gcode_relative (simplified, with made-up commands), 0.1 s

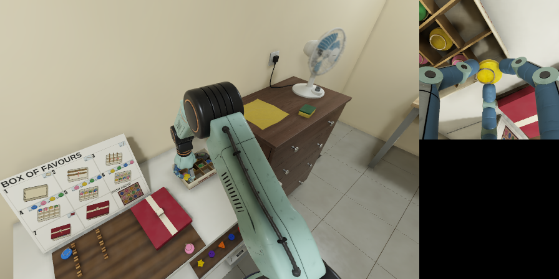R 553 -101 69, 0 0 -100, -49 87 0, 29, tips 0 -22 146, 20 11 147, -20 11 146. Base. Camera 36 159 779, 61 -46 -65, -60 -80 0

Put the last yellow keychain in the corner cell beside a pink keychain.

G91 G1 X0.0 Y-2.6 Z-3.8 A-0.3 B0.0 C0.5 S14.3
